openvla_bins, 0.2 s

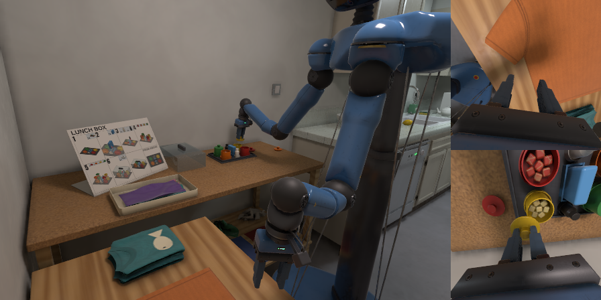R 97 -90 1720, -14 89 43, -79 16 -59, 19. L 102 306 606, -15 95 27, -98 -11 -14, 47. Base. Camera 516, 2 -96 -29

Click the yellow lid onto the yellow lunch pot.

118 135 110 128 121 126 37 128 128 128 128 128 128 128 128 128 128
